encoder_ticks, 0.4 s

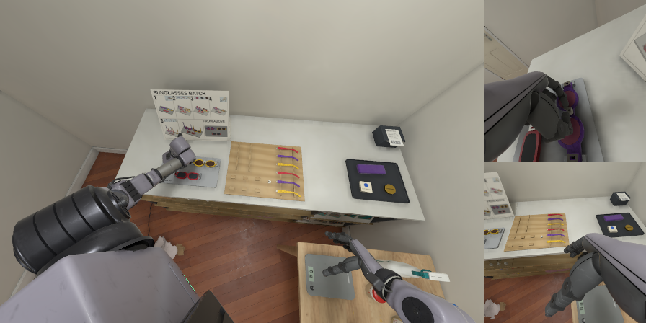R joints 9 31 117 -120 100 -158, 365 -174 1144, -43 37 -82, 90 28 -34, 96, tips 15 -12 123, 26 105 124, 5 106 125, -16 106 122, -40 102 103. L joints -14 34 77 12 -88 148, 215 612 849, 13 6 -99, 84 -53 8, 3, tips 15 -32 109, 22 -56 110, 5 -45 64, -12 -42 57, -28 -40 52. Torso joints 716. Base. Head 46 65. Camera 202 43 1727, 29 30 -91, 71 -70 0
2147,2399,3383,685,3189,245,96,15,-12,123,26,105,124,5,106,125,-16,106,122,-40,102,103,1893,2439,2919,2187,1045,3730,3,15,-32,109,22,-56,110,5,-45,64,-12,-42,57,-28,-40,52,716,0,0,2048,2566,2789

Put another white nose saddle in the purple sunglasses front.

2147,2401,3383,686,3188,245,96,15,-12,123,26,105,124,5,106,125,-16,106,122,-40,102,103,1900,2430,2900,2178,1057,3726,0,19,-50,100,21,-39,99,5,-45,63,-12,-42,56,-28,-41,51,716,0,0,2048,2565,2789
